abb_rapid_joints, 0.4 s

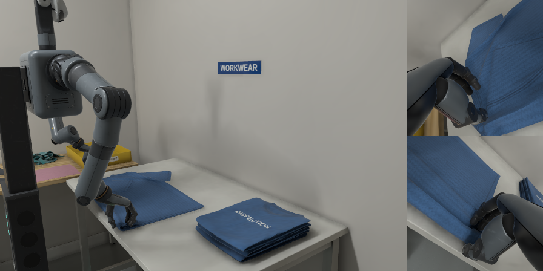R joints 16 76 -113 108 -57 -56 144, 183 -288 828, 1 0 -100, 100 0 1, 38, tips 17 19 124, 26 74 125, 6 74 125, -15 72 121. L joints 25 88 -110 121 -45 -48 134, 260 296 892, -2 1 -100, -100 -1 2, 37, tips 17 -20 124, 26 -73 125, 6 -74 125, -15 -74 121. Torso joints 855. Base. Camera -221 -1450 1405, 55 81 -20, 82 -57 -3
T_ROB_R: MoveAbsJ [16.2,75.8,-113.3,107.8,-56.6,-56.3,144.0], vmax, fine, tool0;
T_ROB_R: g_MoveTo 38.5;
T_ROB_R: Set_thumb [17.0,18.9,123.6];
T_ROB_R: Set_index [26.0,73.8,124.9];
T_ROB_R: Set_middle [5.6,73.9,124.6];
T_ROB_R: Set_ring [-14.8,72.2,121.2];
T_ROB_L: MoveAbsJ [24.9,87.7,-109.6,121.0,-45.0,-47.6,133.7], vmax, fine, tool0;
T_ROB_L: g_MoveTo 37.2;
T_ROB_L: Set_thumb [16.9,-19.7,123.6];
T_ROB_L: Set_index [25.9,-73.1,124.8];
T_ROB_L: Set_middle [5.6,-73.6,124.7];
T_ROB_L: Set_ring [-15.0,-73.8,121.0];
Set_torso [854.7];
Set_base [0.0,0.0,0.0];

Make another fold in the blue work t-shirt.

T_ROB_R: MoveAbsJ [15.4,76.4,-113.6,108.5,-57.6,-57.0,144.1], vmax, fine, tool0;
T_ROB_R: Set_thumb [17.0,19.5,123.9];
T_ROB_R: Set_index [26.3,74.2,125.4];
T_ROB_R: Set_middle [5.6,74.6,124.5];
T_ROB_R: Set_ring [-15.5,74.4,121.1];
T_ROB_L: MoveAbsJ [24.9,87.8,-109.6,121.1,-44.9,-47.6,133.7], vmax, fine, tool0;
T_ROB_L: g_MoveTo 37.8;
T_ROB_L: Set_thumb [17.0,-19.4,123.6];
T_ROB_L: Set_index [26.1,-72.5,124.8];
T_ROB_L: Set_middle [5.6,-74.2,124.7];
T_ROB_L: Set_ring [-15.2,-73.7,121.0];
